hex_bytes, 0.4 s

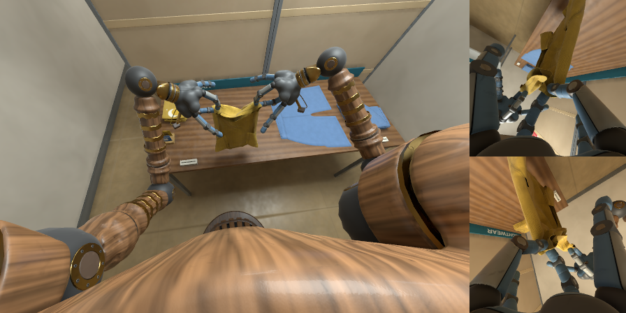R 99 501 507, -73 68 7, -67 -68 -30, 0, tips 0 -12 176, 123 0 175, 0 8 173, -115 0 177. L -81 501 478, 67 68 29, -73 68 7, 0, tips 0 11 176, 115 0 177, -1 -8 174, -116 0 177. Base. Camera 970, 0 89 45, 100 0 0

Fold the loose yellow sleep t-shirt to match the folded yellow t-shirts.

7C071C8C68027F980BFF98008008008008008008008008008008008007B98DD8C5800800800FFF800800800800800800800800800800800800800800800
